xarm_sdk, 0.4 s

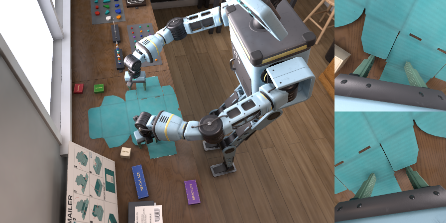R 594 -190 15, -6 1 -100, 97 -22 -6, 76. L 592 179 15, -5 -1 -100, -98 -20 5, 76. Base. Camera 662 831 1252, -14 -55 -82, -98 20 3
right.set_servo_cartesian([594.0, -189.8, 15.4, -176.6, -0.1, 77.3])
right.set_gripper_position(587)
left.set_servo_cartesian([592.4, 179.2, 15.2, 177.1, 0.3, -78.6])
left.set_gripper_position(587)
base.move(0.0, 0.0, 0.0)

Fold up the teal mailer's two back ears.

right.set_servo_cartesian([594.3, -176.4, 37.9, -176.5, -0.1, 77.3])
left.set_servo_cartesian([592.4, 165.0, 37.4, 177.1, 0.3, -78.7])
